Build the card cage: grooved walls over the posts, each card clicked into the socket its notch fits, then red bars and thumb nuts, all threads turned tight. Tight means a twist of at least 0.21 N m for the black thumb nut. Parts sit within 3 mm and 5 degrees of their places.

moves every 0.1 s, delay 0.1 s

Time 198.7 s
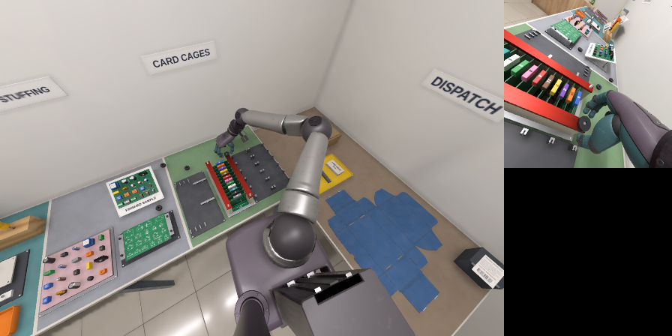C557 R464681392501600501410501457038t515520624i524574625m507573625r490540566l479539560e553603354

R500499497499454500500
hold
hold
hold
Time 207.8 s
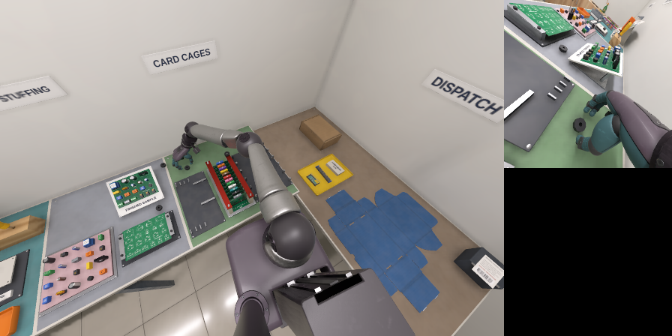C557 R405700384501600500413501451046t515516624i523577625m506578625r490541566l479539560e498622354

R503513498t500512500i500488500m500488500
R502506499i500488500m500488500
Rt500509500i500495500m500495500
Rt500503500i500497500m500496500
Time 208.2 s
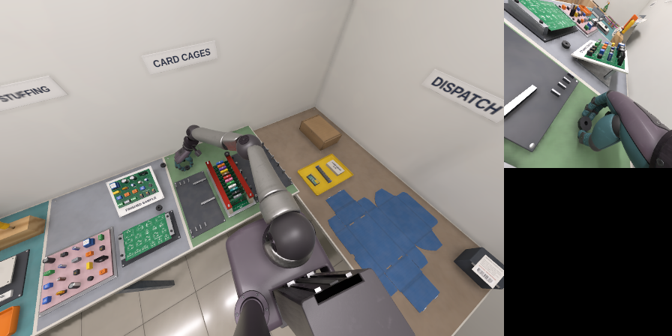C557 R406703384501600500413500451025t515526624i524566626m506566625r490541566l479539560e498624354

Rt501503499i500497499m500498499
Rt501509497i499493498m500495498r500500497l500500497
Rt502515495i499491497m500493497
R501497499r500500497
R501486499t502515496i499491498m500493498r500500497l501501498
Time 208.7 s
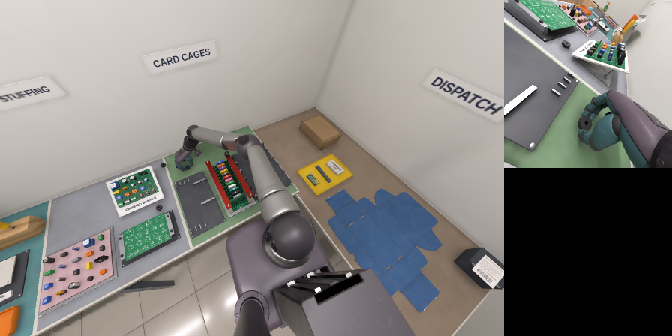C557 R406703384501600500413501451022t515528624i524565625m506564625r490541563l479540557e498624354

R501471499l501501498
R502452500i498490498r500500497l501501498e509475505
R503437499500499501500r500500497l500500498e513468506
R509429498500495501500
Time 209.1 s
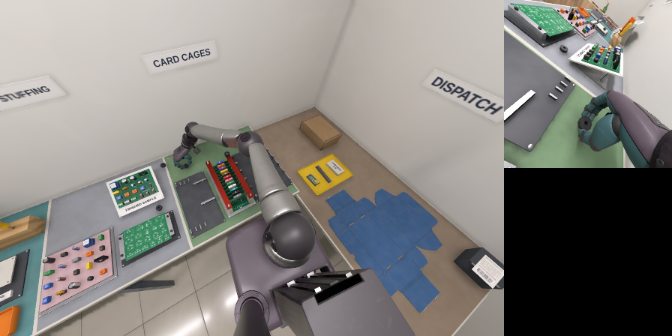C557 R406696384501600500413501451021t515528624i524565626m506564625r490541560l479541555e499619355

R519430496500489500500r500501497l500500498
R535447493500480500500
R550467492500472500500
R560484491499466500500r499501499l500501499
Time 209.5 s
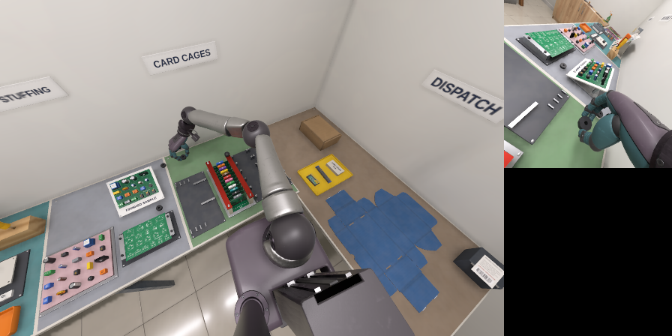C557 R412674383500600501421500439021t515528624i524565626m506564625r490541557l479541552e508607357

R563493490499464500500
R560497490499465500500e524501503
R554500491500469499500e519501503
R540506493499476499500
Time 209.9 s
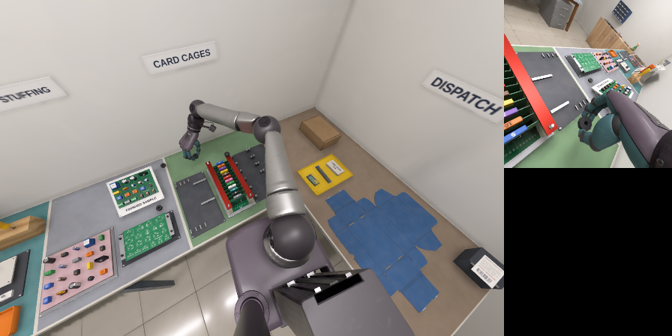C557 R429671380500600501446500416021t515528624i523565626m506564625r490542556l478542552e515605358

R527512495499484499500
R514512497
R507507498
hold
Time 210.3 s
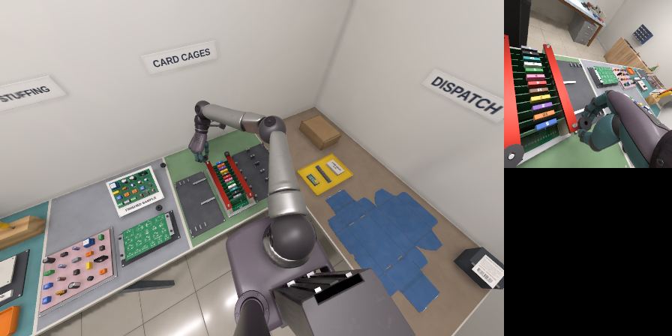C557 R440673379500600500466500406021t515528624i523565626m506564625r490542556l478542552e518606359

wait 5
R500500499
hold
hold
R501505498
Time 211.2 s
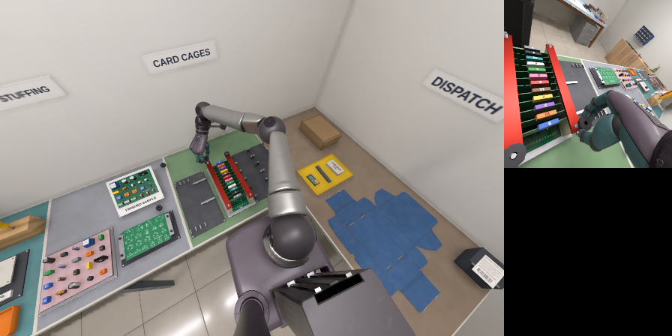C557 R440674378500600500466500406021t515528624i523565626m506564625r490542556l478542552e518607359

R502510497
R502513497
R502513498
hold
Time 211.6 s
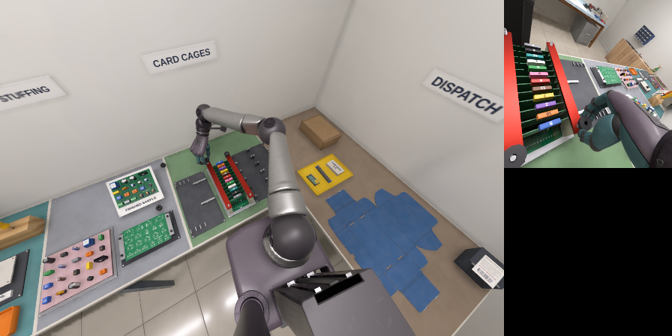C557 R440677378501600500466500406021t515528624i523565626m506564625r490542556l478542552e518608359

R501504499
hold
hold
hold
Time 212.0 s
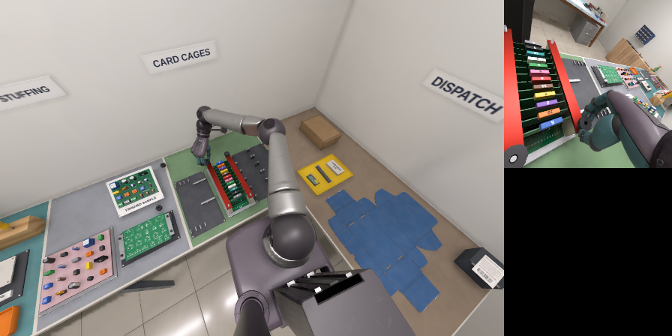C557 R440679378500600500466500406021t515528624i523565626m506563625r490542556l478542552e518609359

R500502499
R500504499501502500500
R501504499501516500500
R501502499501533500500t502516496i499491497m500496499r500501499l500500499e536495501
R501502499500546501500
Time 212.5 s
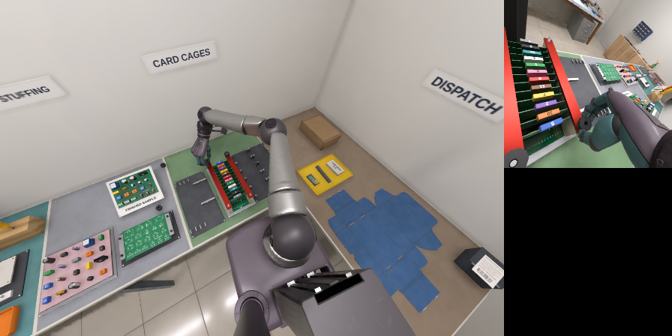C557 R440680378501600501453501412021t515527624i524564626m506563625r490542556l478542551e523608359

R501502499500549501500t501512497i499493498m500497499r500501500
R499500497499536501500t501504499i499498499m500499499r500500501l500500501
R497499496500521501500t501499500i500501500m500501500r500499501
R495499495t501497500i500504500m500503500r500499500
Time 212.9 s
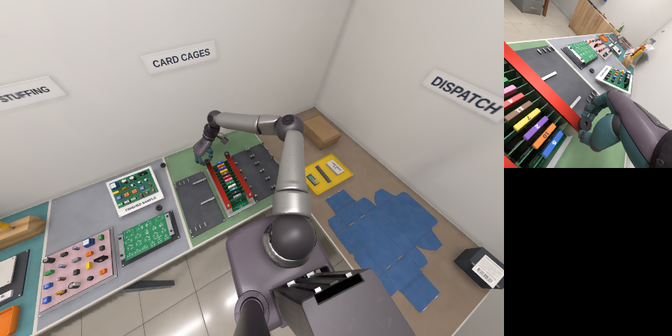C557 R440680378500600500421500439023t514525624i524564625m506563624r490542556l478542552e534604358

R494499493500502500500t501496500i500506501m500505500
R498500487500498500500t501495500i500509500m500509500r500499504l501498503
R500500480500495500500i500506500l501499502
R497500475500493500500t502500500m500505501l501498505
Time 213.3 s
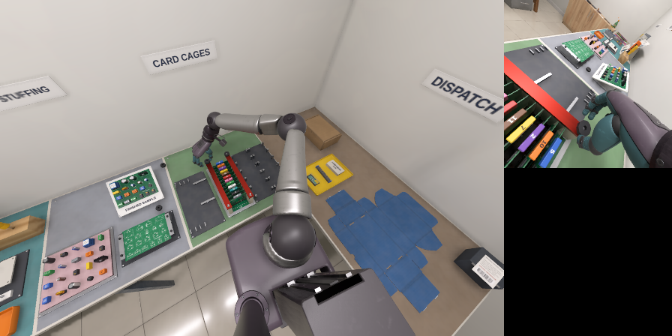C557 R439680376500600501420501440040t513516624i524571625m506570625r490541559l478540553e535603358

R490500476499492500500r500499505e492504501
R482500483499491500500t503507500l501499504e480509503
R477500493499491500500t501510499r500500504
R478500507500491501500t497513499r500500502l500500502
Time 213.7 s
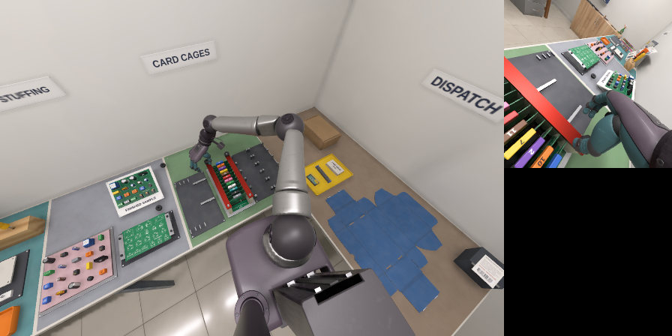C557 R436680370501600500426501433048t521510625i524573625m506573626r490540564l479539558e533603358

R485500518500491501500t493511499
R498500524500490501500t488506500r500500501l500500501
R511500522500490500500t489499500
R522500512500490500500t492494501
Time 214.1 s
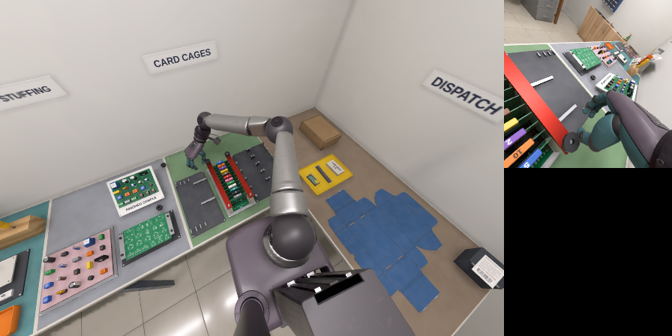C557 R432680374500600500433500426029t517529623i524573625m506573626r490540566l478539560e525607359

R526500502500491500500t496491501
R525500491500491500500t500490502
R520500482500491500500t504491502
R511500476500491500500t508494501
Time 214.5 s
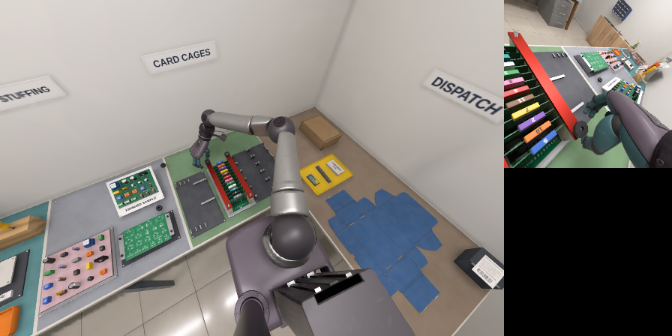C557 R439680374500600500442500419043t505515624i524573625m506573626r490540566l478539560e528607359

R500500474500491500500t511500501
R488500478500491500500t511506500e485504501
R479500486499491500500t507511500e474509501
R477500499499491500500t502515499
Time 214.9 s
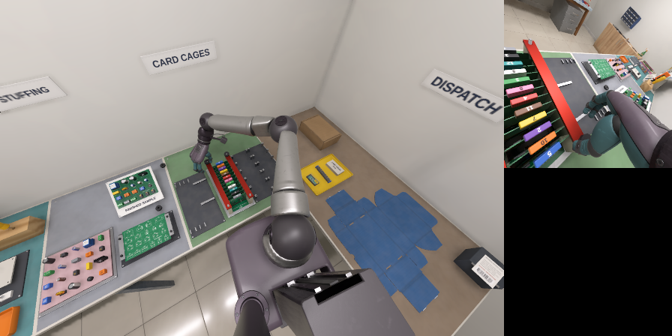C557 R439680369500600501449501414052t521506625i524573625m506573626r490540566l478539560e528606359

R479500511500491500500t496516499
R489500520500491501500t488512499
R500500524501490501500t482504500
R515500519500490500500t486494502
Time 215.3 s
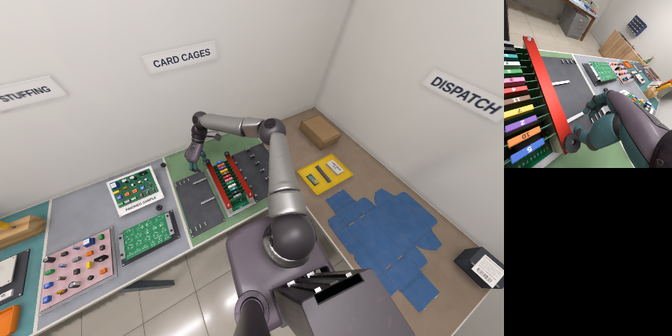C557 R434680373500600500458500409026t520532622i524573625m506573626r490540566l478539560e518609359

R524500510500491500500t490489502
R527500498500494500500t495487502
R525500489t501487502
R516500480t506491502
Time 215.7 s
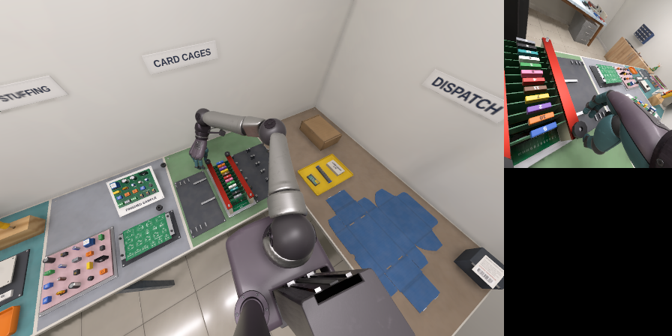C557 R439680375500600500466500406038t502520623i524573625m506573626r490540566l478539560e519609359

R505500475t511498502
R491500477t513505501e498501500
R480500483t512512501e485506500
R475500495t507518500
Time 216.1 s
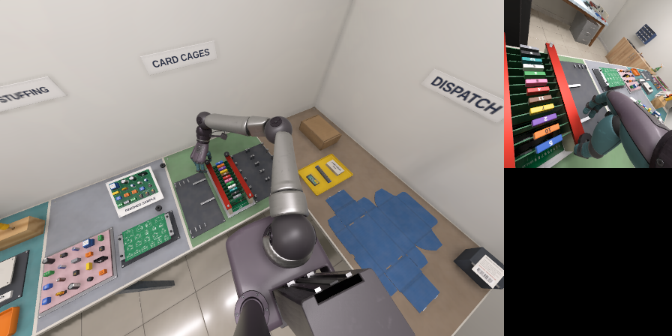C557 R440680369500600501466501406057t516502624i524573625m506573626r490540566l478539560e523607359

R475500506t499523499
R484501515t495526499
R493501519t488527499
R504500514t485528498
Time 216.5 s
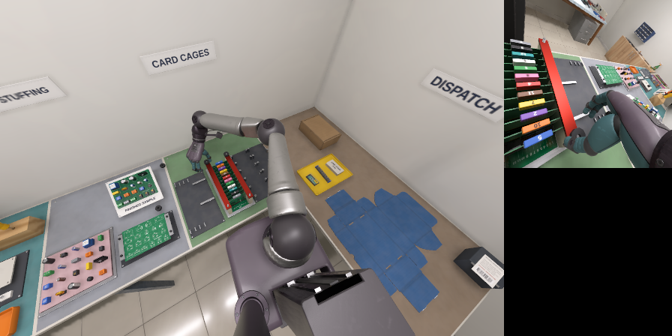C557 R435680373501600501465501406052t534506624i524573625m506573626r490540566l478539560e517609359

R513500505t486527497
R519500494t488524496
R519500484t489521496
R514500473t494519496
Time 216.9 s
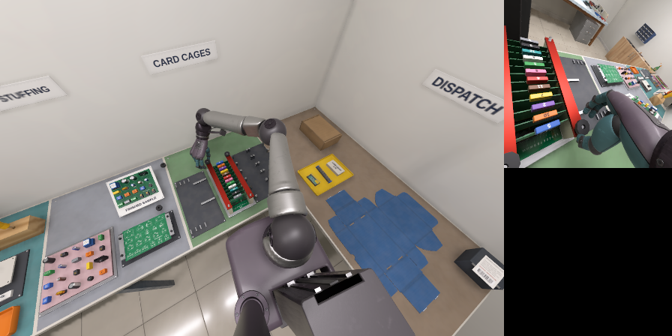C557 R440681375500600501466501406039t512519624i524573625m506573626r490540566l478539560e519609358

R505500466t501519496
R488500466t507522497e499500500
R472500473t506526496e481507500
R465500494t500517496
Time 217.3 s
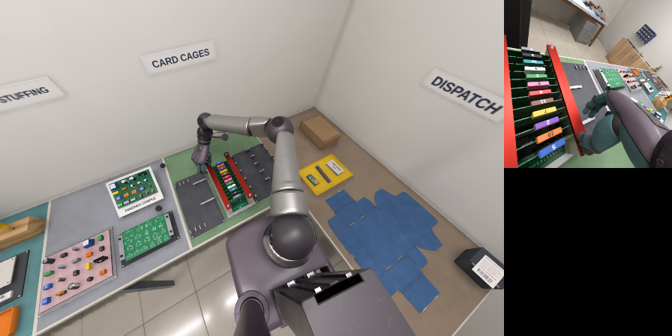C557 R440681367500600500466500406029t513530623i524573625m506573626r490540566l478539560e524607359

R472501515t502494502
R490500526t502485504
R506499527t501484504
R519499520
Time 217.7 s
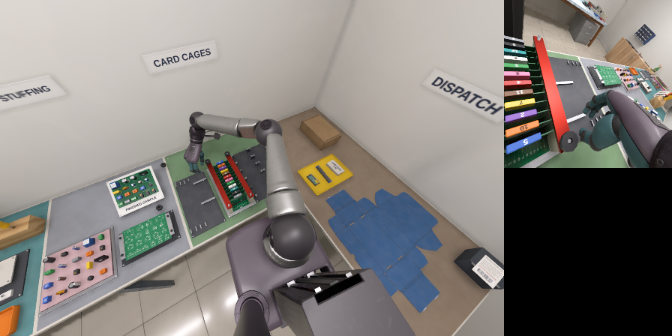C557 R433681371500600500466500406031t515527624i524573625m506573626r490540566l478539560e516610358

R523499512t501494501
R520499506t503494500
Rt506495500
Rt508499500
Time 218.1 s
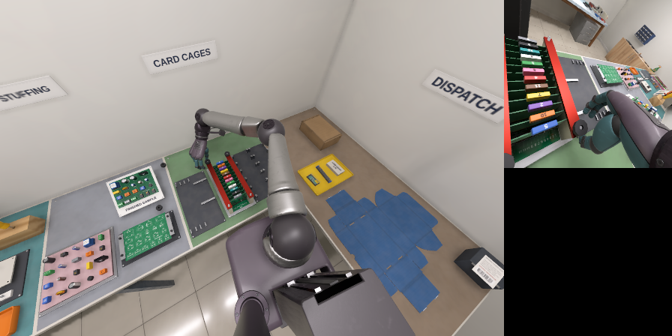C557 R439681376500600500466500406041t511518624i524573625m506573626r490540566l478539560e519609359

Rt507501500
Rt506502500
Rt505503500
Rt504504500
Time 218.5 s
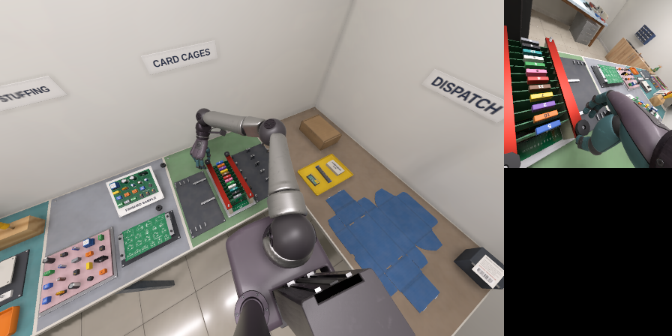C557 R439681376500600500466500406042t516517624i524573625m506573626r490540566l478539560e519609359

R504499496t503505500
R509499490t502505500
R513499482t502506500
R511499474t502507499
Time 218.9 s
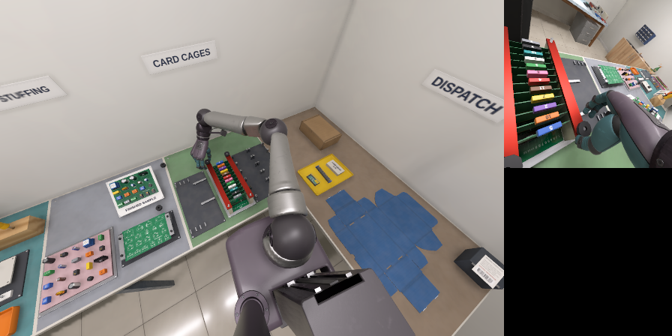C557 R441681375500600500466500406043t516516625i524573625m506573626r490540566l478539560e520609359

R501499470t501509499e513497500
R484499472t500510499e495502500
R472499484t498508499
R470500503t497501500
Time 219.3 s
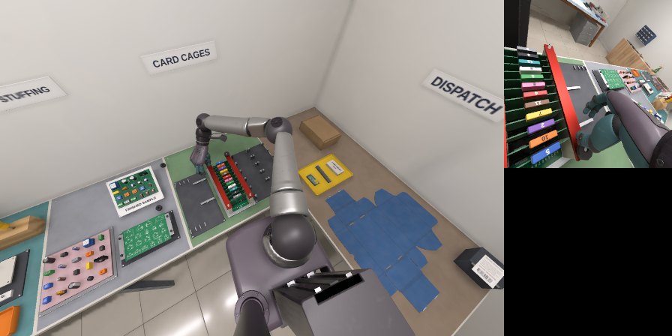C557 R439681366500600500466500406035t518524624i524573625m506573626r490540566l478539560e524607359

R478499519t498497500
R495499527t498496501
R510499525t499497500
R521499518
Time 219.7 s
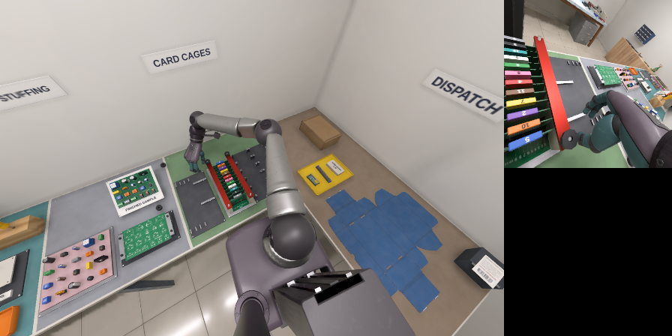C557 R434680372500600500466500406036t515522624i524573625m506573626r490540566l478539560e515609358

R525500508t501497500
R526500497t504495501
R523500485t508497501
R515499474t510501501e523496501
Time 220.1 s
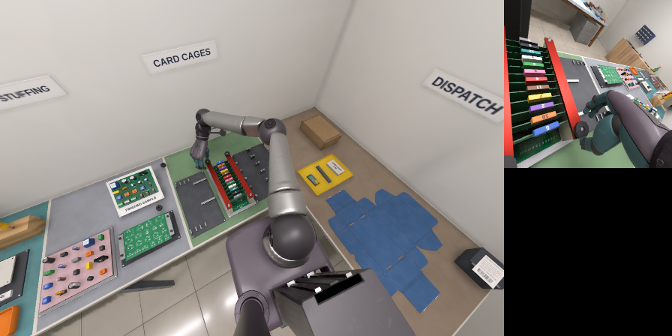C557 R441681374500600500466500406045t509513624i524573625m506573626r490540566l478539560e522608359

R502499469t510506500
R485499472t506510500
R473499484t502511499
R470500503t499508499
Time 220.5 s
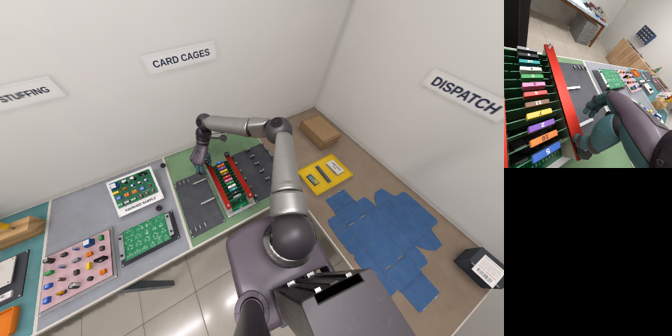C557 R439681366500600500466500406040t521519625i524573625m506573626r490540566l478539560e524608359

R478500519t497503499
R494500527t496499500
R510499525t496497501
R521499518t497495501
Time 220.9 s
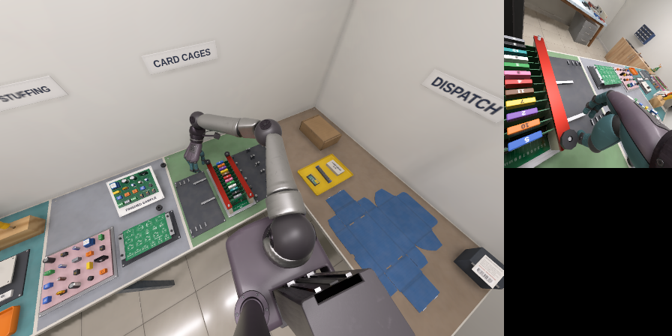C557 R434681372500600500466500406034t516524624i524573625m506573626r490540566l478539560e515609359

R525499509t499494501
R525499499e523500502
R523499491t506496501
R519499486t508500500
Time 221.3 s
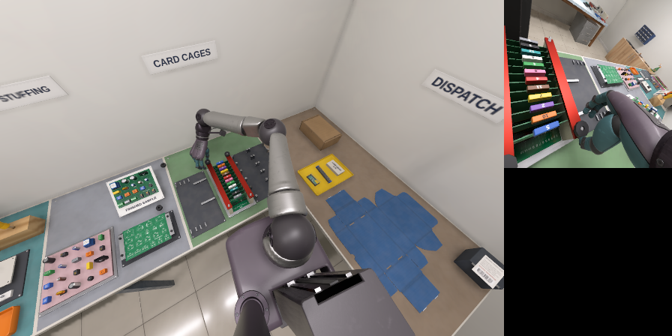C557 R441681375500600500466500406043t510515625i524573625m506573626r490540566l478539560e521609359

R515499491t508503500
R510499506t506506499
R499499519t502505500
R478500522t499503500
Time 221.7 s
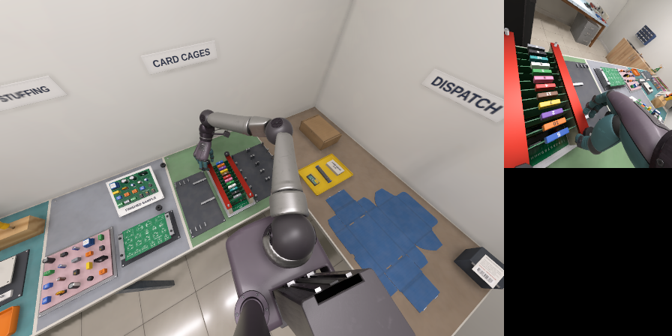C557 R444680374500600500466500406040t518519624i524573625m506573626r490540566l478539560e525608359

R466500512t498501500
R471500495t498500500
R489499485
R511499486t499500500
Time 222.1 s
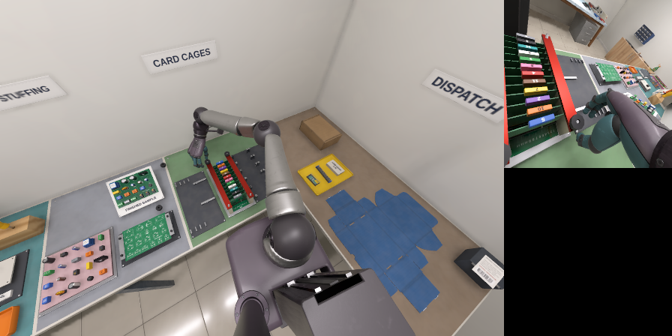C557 R435681376500600500466500406038t516520625i524573625m506573626r490540566l478539560e514610358

R524499490
R528499488e532496502
R526499490t507503500e528497501
R518499503t509507500e512503501
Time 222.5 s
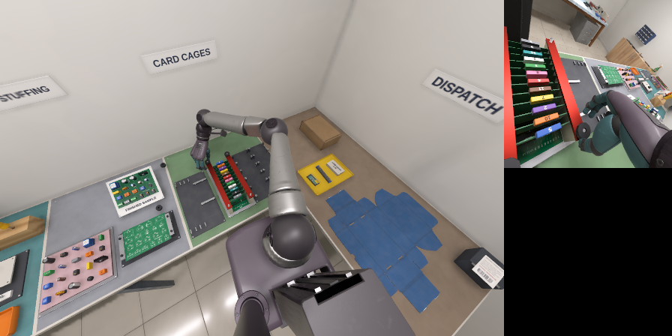C557 R441681374500600500466500406045t509514624i524573625m506573626r490540566l478539560e521609359

R503499515t509510500
R479499520t502504500
R466500512t499500500
R471500495
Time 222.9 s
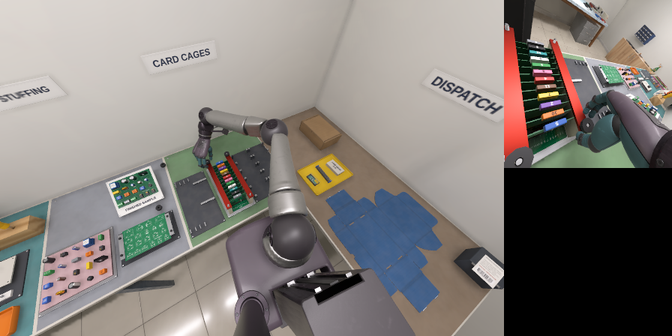C557 R440681378500600500466500406036t517522624i524573625m506573626r490540566l478539560e520610359

R490500485
R511499486t499499500
R525498490
R529499488
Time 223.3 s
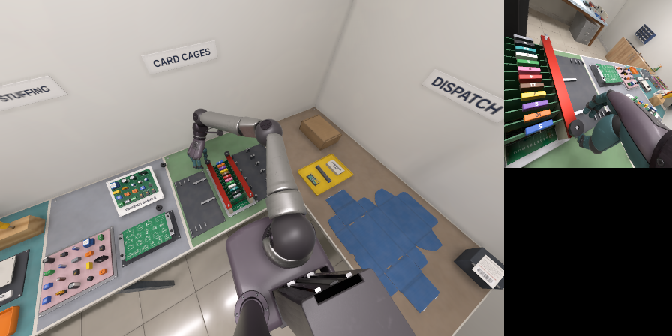C557 R437681375500600500466500406039t511519624i524573625m506573626r490540566l478539560e516610359

R527499490t507502500
R520499504t512506501e512502501
R510499514t516510501e497509501
R495500516t507507500e483508500
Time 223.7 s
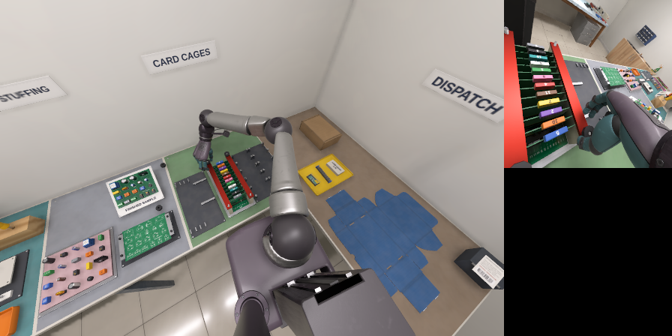C557 R444680374500600500466500406040t515519625i524573625m506573626r490540566l478539560e524608359

R487500510t500501500e479508500
R488500503t497499500e484503499
Rt496498500e491503500
hold
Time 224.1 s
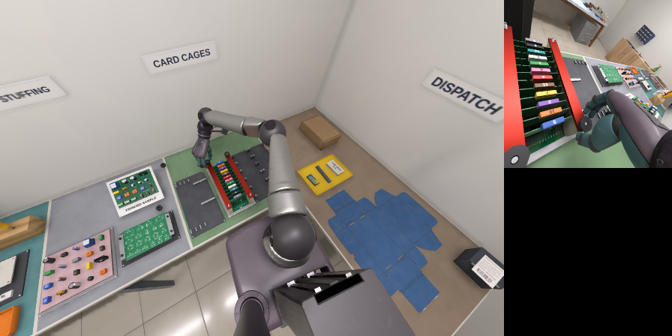C557 R441681378500600500466500406037t517521625i524573625m506573626r490540566l478539560e519610359

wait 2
R501500500
R502500500500501500500
R502500500500508500500
R502500500500515500500t500506500i500495500m500494500
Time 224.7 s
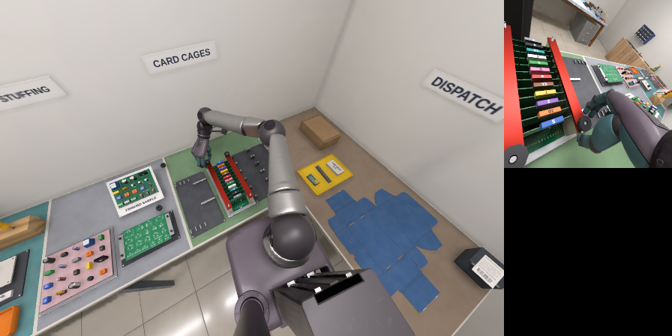C557 R441681378500600500464500407038t515520625i524573625m506573626r490540566l478539560e519610359

R501499500500514500500
R501499499500509500500t500506500i500495500m500494500
Rt500505500i500495500m500494500
Rt500505500i500495500m500494500
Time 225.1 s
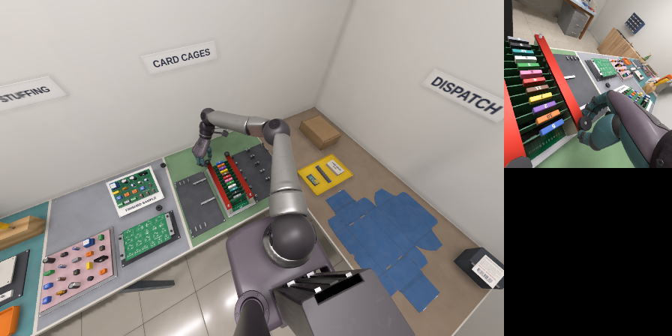C557 R441681378500600500453500412026t515526625i524568625m506567626r490540566l478539560e523610359

Rt500500499i500495500m500499500
Rt501508498i499497499m500496498
Rt502523493i498491497m499490495r500500498l501501498
Rt504535486i498485494m499484492r500500497
Rt504537484i498483494m499482492l501500497
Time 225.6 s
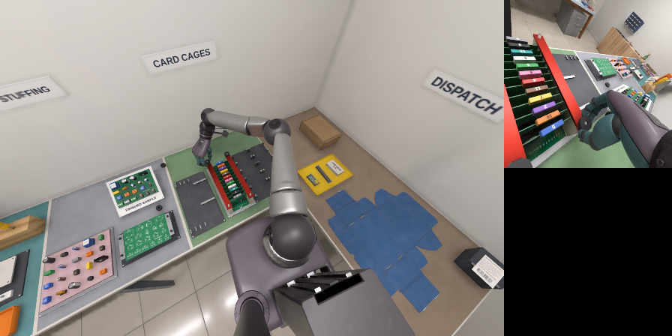C557 R441681378500600500453500412022t515528624i524565625m506565625r490540565l479539559e523610359

R501499499500502500500r500500497l501500497
R501499499500514500500i497483494r500500497
R501499499501527500500r500500497l500500498
R501499499501538500500r500500497l500500498
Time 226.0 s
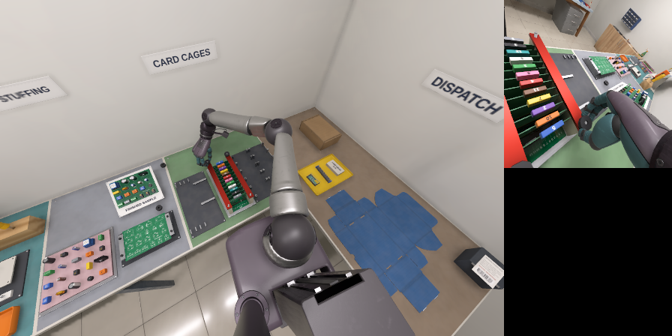C557 R441681378501600500442500418020t514529624i525564625m506564625r490540561l479540555e527608359

R500499499500542501500e539485496
R500499500500544501500t508535485m499481492r500501497l500501498
R499498500500542501500t512535485l500501498
R499498501500531501500
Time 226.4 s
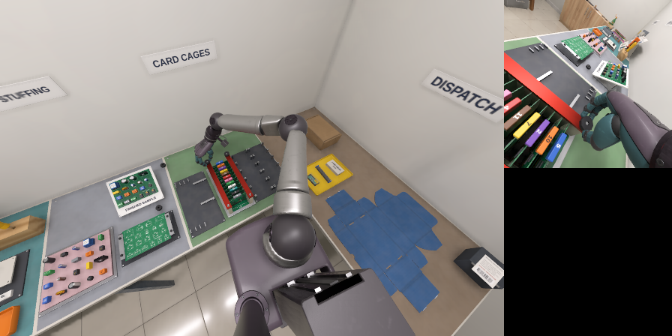C557 R441681378501600500414501448018t508530623i525562625m506565625r490541558l479540553e536604358

R499498501500518501500t514535484m499481491r500501499l500501499
hold
Rt515535484r499501499l500501499
hold
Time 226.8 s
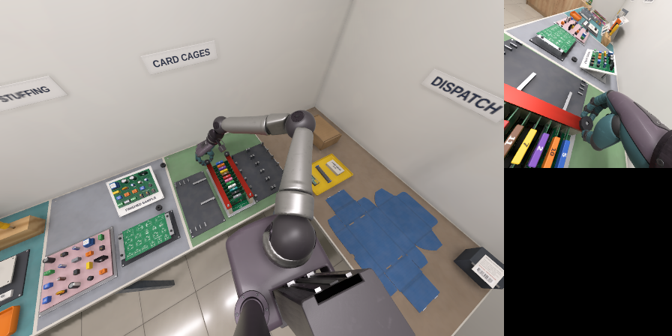C557 R441681378500600499406500467018t508530623i525562625m505564625r490542557l478541552e541599357

hold
R499498501501510500500t516535484i495484494r500501499
R499498501501520500500
R499498501501528500500
